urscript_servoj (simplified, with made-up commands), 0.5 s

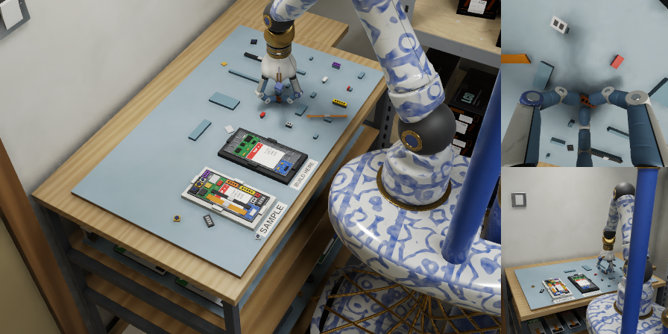R joints 20 29 -6 111 6 39 -22, 450 -181 22, 0 1 -100, 99 -13 0, 15, tips 0 -16 132, 14 8 132, -14 8 133. Torso joints 485. Base. Camera -15 966 1120, 29 -61 -74, -91 -40 -3
servoj([0.3470, 0.5147, -0.1123, 1.9429, 0.0971, 0.6888, -0.3846])
rq_move(227)
set_thumb([0.000, -0.016, 0.132])
set_index([0.014, 0.008, 0.132])
set_middle([-0.014, 0.008, 0.133])
set_torso([0.485])
set_base([0.000, 0.000, 0.0000])

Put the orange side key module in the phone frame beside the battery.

servoj([0.3442, 0.5192, -0.1130, 1.9429, 0.0934, 0.6846, -0.3836])
rq_move(236)
set_thumb([0.000, -0.013, 0.132])
set_index([0.011, 0.007, 0.132])
set_middle([-0.011, 0.006, 0.132])
